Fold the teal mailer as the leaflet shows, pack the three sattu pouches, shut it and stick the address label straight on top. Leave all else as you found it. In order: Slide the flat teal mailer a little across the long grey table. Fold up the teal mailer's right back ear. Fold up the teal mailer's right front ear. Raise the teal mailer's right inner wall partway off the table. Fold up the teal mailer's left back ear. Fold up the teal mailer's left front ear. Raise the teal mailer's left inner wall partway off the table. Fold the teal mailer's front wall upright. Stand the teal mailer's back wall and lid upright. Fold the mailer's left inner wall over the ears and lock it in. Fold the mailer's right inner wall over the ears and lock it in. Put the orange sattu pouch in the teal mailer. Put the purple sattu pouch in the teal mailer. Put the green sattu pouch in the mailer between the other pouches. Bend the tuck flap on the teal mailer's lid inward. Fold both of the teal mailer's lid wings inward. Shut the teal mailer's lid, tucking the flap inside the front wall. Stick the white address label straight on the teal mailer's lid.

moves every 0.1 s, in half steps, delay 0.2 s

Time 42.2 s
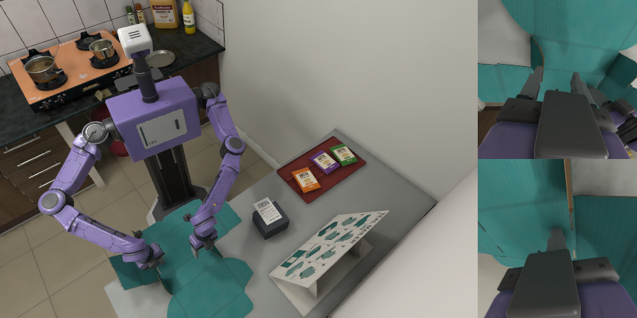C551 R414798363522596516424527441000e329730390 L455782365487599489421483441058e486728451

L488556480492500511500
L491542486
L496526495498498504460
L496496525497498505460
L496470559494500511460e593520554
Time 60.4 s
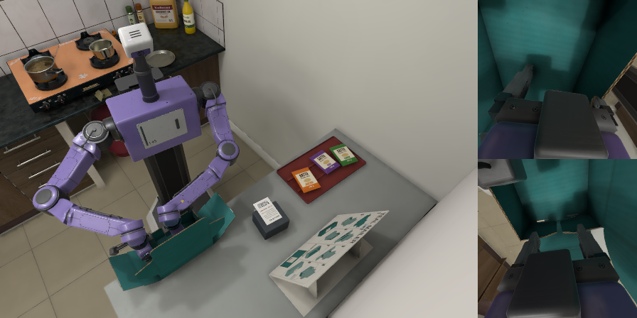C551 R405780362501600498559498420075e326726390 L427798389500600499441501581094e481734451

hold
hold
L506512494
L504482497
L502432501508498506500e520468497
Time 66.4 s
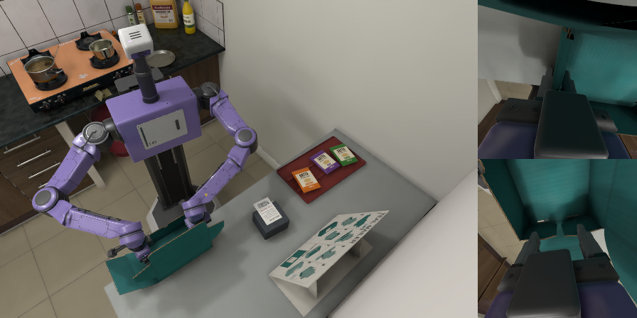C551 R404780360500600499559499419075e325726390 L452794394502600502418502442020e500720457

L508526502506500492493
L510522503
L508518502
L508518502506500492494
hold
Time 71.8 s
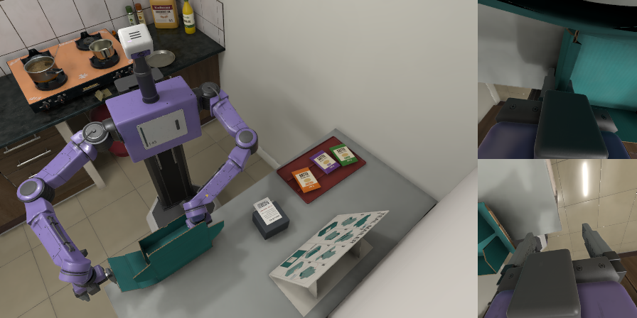C551 R370779335501600499418500442094e313719396 L453797394502600501419502442013e501722458

R576436554
R583452558
R589470563e534494479
R589494563502500501500e542504477
R584514559e544512478
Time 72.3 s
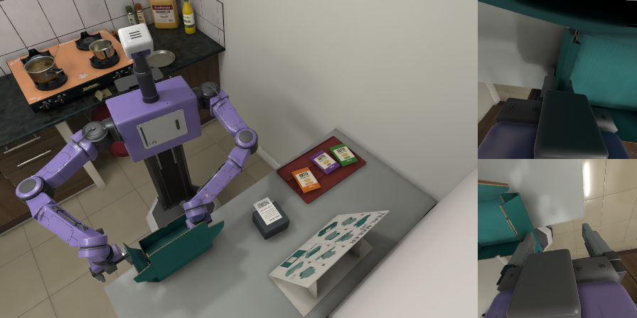C551 R387766347501600499418500442094e316716394 L453797394502600501419502442013e501722458

R575536551
R562552542
R547564534
R532572524
R515578510e512530499
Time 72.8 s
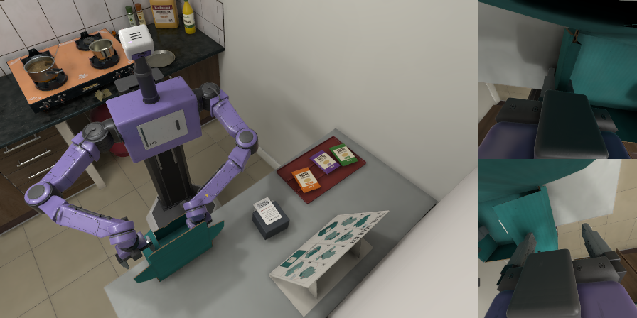C551 R402773358500600499418500442094e324719390 L453797394502600501419502442013e501723458

R501578498501500498493e503530504
R496572495e502532505
R496564495499500502493
R502560501496498507500
R506552501492498511493
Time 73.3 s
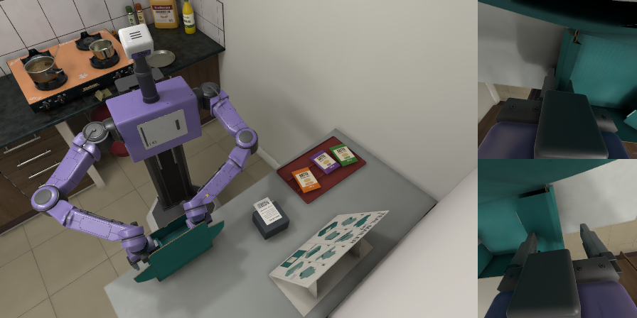C551 R404787359501600500418500443080e326725390 L453797394502600501419502442013e501722458

R504536500
R499520497495500504493
R491508491
R488500489500500500493
R490492490
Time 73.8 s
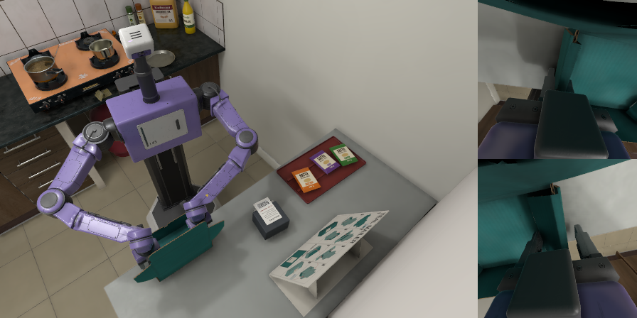C551 R405794360496600496419494442066e329727389 L453797394502600501419502442013e501722458

R493488492500500500493
R497490496
R497496496500500500493
hold
R498500495500500500493
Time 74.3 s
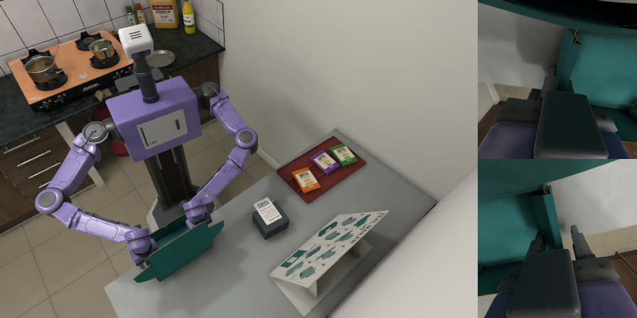C551 R404793359496600496419494442046e328726389 L453797394502600501419502442013e501722458

hold
R498500495499500502493
R499502497
R497512496501500498500 L507512504
R499522497504500497492
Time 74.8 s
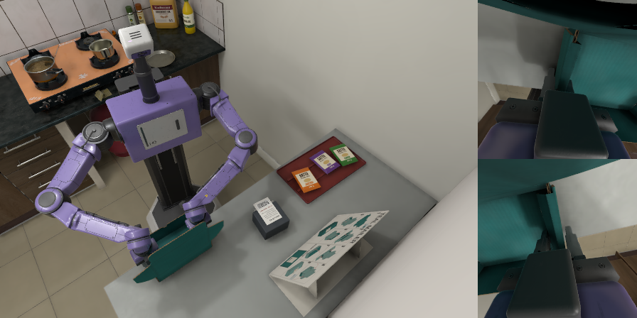C551 R404792359496600496419494442032e328726389 L452797394502600501419502441013e501722458

R499524497
R496524495502502501492
hold
R494520494497502505492
R494518494
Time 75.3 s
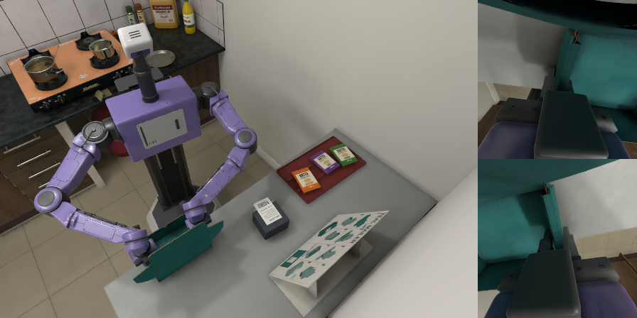C551 R404792359500600499419500442022e327726390 L452797394502600501419502441013e501722457

R494514494
R496512495496500507492e504510500
R496510495
hold
hold
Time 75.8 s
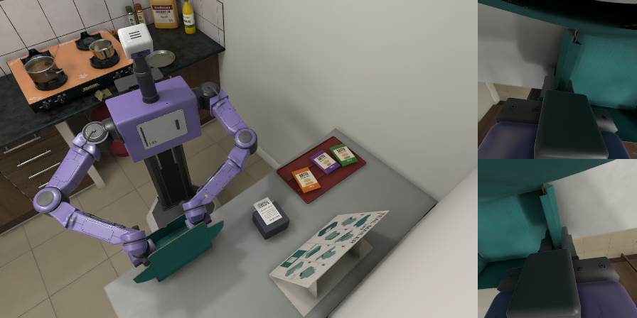C551 R404792359502600500419502442017e326726390 L452797394502600501419502441013e501722458

R497510496494502511492
R497506496495502509500
R497500496496502507500
R499496497
R497492496
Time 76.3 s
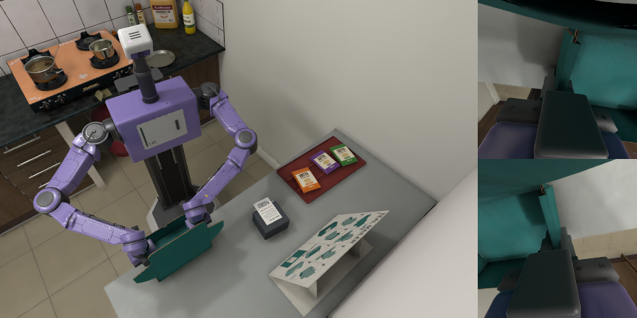C551 R404792359502600500419501442016e326727390 L452797394502600501419502441013e501722458

R498490495
hold
hold
R499496497
hold
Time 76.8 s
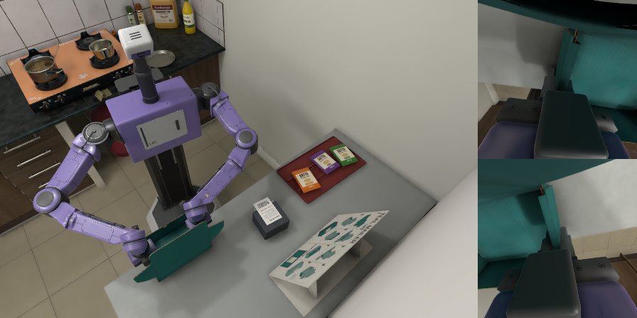C551 R404792359501600499419500442015e326726390 L452797394501600501419501441013e501722458

hold
R501500498500500500500
hold
hold
R500498500
R500496500499500502490
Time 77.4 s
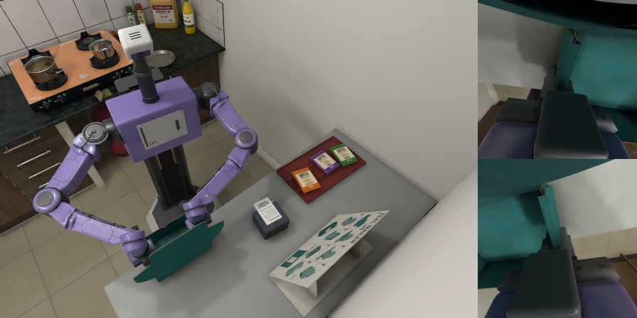C551 R404792359501600500419501442015e326726390 L452797394502600501419502441013e501722458

hold
R499494497497500505500
R499492497495500509500
hold
hold
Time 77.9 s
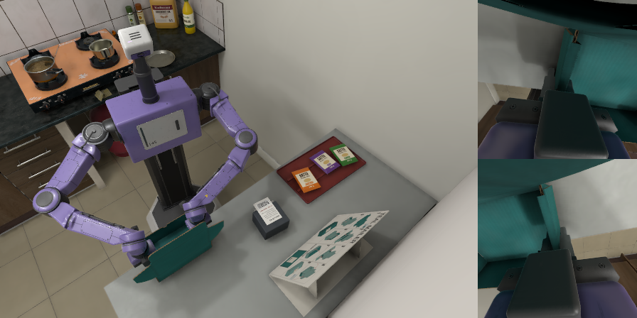C551 R403792359501600499419500442013e326726390 L452797394501600501419502441013e501722458

hold
R499510497496500507508
R497520496495498509500
R497530496
R499534497496498507500
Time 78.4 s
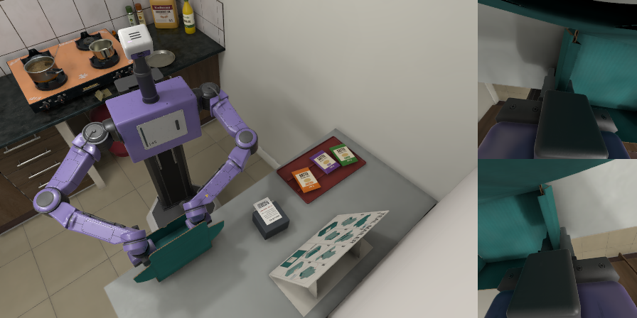C551 R403792358499600498419498442014e327726390 L452797394502600502419503441013e501722457

R499544497496500507508
R499552497
R500552500 L509512505
R500550500502500505508
hold
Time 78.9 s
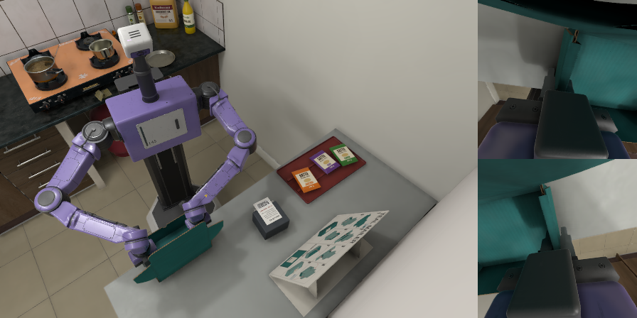C551 R403793358498600495419496441016e328726390 L452797394502600501419503441013e500723457

hold
hold
R502526501503500504510
R503516499504500500507 L510512503
hold
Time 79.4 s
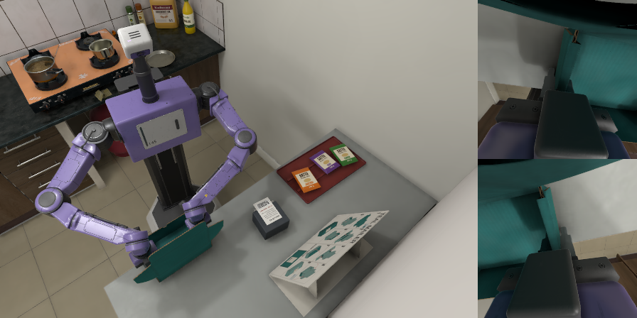C551 R403798358497600497420496441026e328728390 L452797394502600501419502441013e501722458

R502496496501502498475
R499498497 L509512505
hold
R499494497e502506501
R497492496e499506502
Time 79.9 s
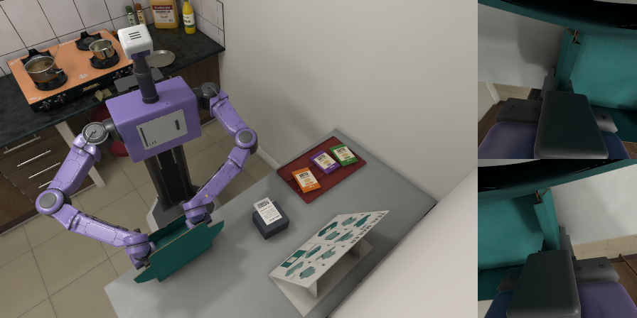C551 R404797358500600499419499441012e328727390 L452797394502600501419502441013e501722458

R497490496
R499490497
hold
hold
hold
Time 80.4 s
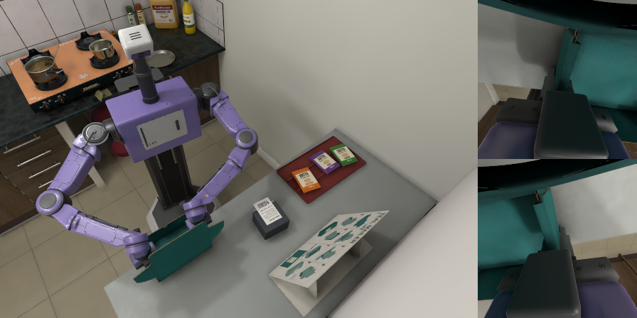C551 R404796358499600498419498441012e327728390 L452797394501600501419501441013e501722458

R499508497499500502508
R501520498
R499528497498500504500
R499530497
hold
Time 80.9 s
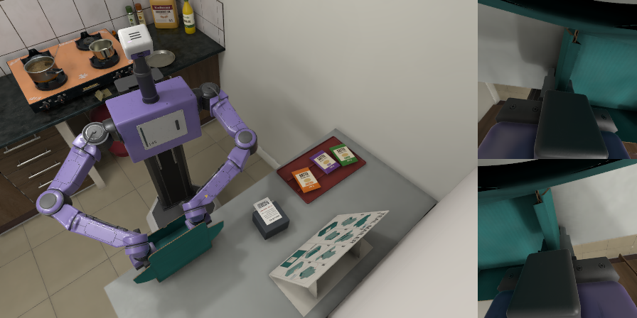C551 R404797358499600498419499441013e328728390 L452797394502600501419503441013e501722457

R501532498498500504500
hold
L509512505
hold
hold
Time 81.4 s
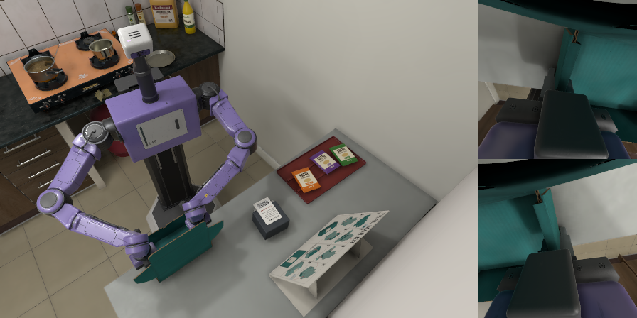C551 R404797358500600498419498441013e328728390 L452797394502600501419503441013e500722457

R495532497496500507500 L509512505509502491508
R489532494495500509500
R488536493
R486540492 L507512504506502494508
R486542492498502508508
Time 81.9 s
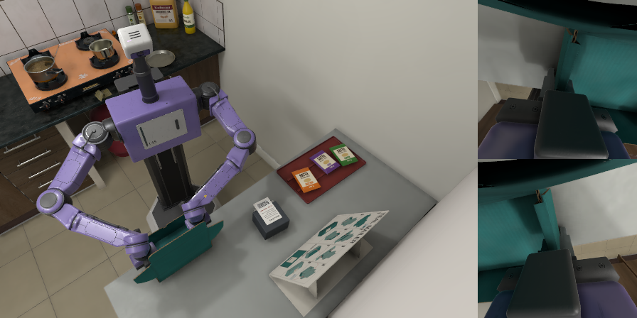C551 R404797358499600497420497441014e328728390 L452797394504600503419505441014e500722457

hold
hold
hold
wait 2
R494520494503500504490 L505506503505500496521
R499506497505500498500 L505494503
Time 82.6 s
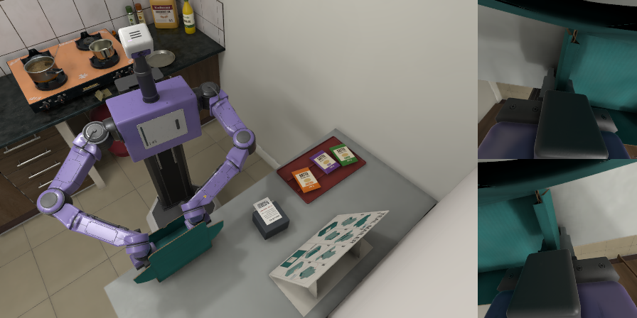C551 R404798357499600497419497441014e328728390 L452797394504600503419506441015e499722456

R499502497 L504448500504502497500
R503502499 L502396496501504498500e512442502
R508500502e508498498 L504360500e519424508
R520498506e519506494 L512358511500504500500e525426513
R549498510e540512489 L543396530500504500500e545442535
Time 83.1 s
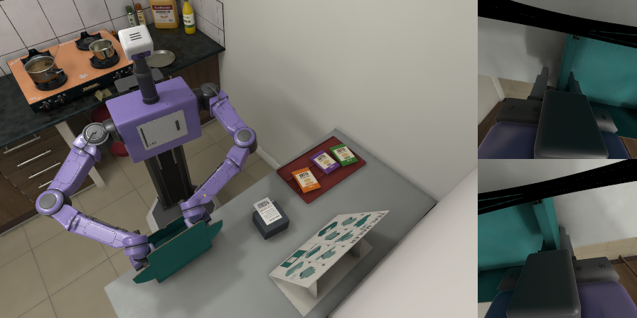C551 R404798357501600498420500441013e327728390 L453790394506600505419508442036e500717457

R575500513500498500500e562514486 L576436552502504501500e568462564
R595502517500496500500e579512483 L608472573502504501500e590484586
R602500518e587512485 L624488586502504501500e594496604
R603500519e592510490 L628498591500504500500e587504617
R602500518500498500500e594510493 L628500591500504500500e579508624
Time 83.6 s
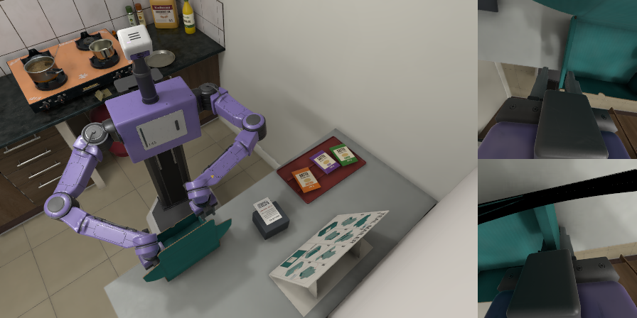C551 R417798359500600499420499440013e341730387 L466769403506600504417508445036e516706470

R600500517e593506500 L628500591500504500500e567508629
R600500517498496499500e595506505 L628500591502504501500e552510632
R602500516498496499500e596504511 L630500592502504501500e543512632
R598502516e594504516 L631502590502504501540e531514630
R569502512 L634502585500504500540e519514621
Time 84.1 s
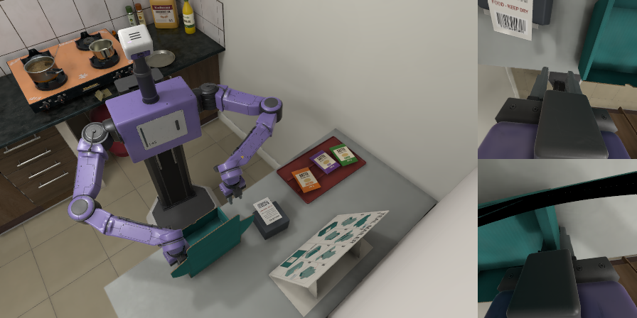C551 R436797362499600500421499439013e357731386 L491769420506600503415507447036e528707492

R533500506500498500523 L635502579501504498540e510512614
R506484501 L638504573501504498524e502510603
R498462499498496499500 L640504570e496508588
R497422501494478494500 L640504568500504500500e493506578
R496394503491454491500 L640504568500504500500e492508566
